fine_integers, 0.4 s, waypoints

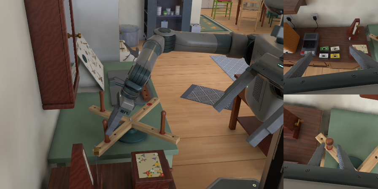R 716 123 119, 46 7 -88, 15 -99 0, 42. L 360 499 407, 65 20 -73, 31 -95 2, 128. Base. Camera 555 1034 743, 3 -89 -46, -100 -4 1
71594,12338,11928,-30039,-2342,-7482,4151,36031,49906,40723,-28017,-4650,-11049,12800,0,0,0

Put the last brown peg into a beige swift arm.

64522,-1604,16503,-30407,-1026,-7202,4151,35987,49854,40762,-28001,-4644,-11068,12800,4,-23,0
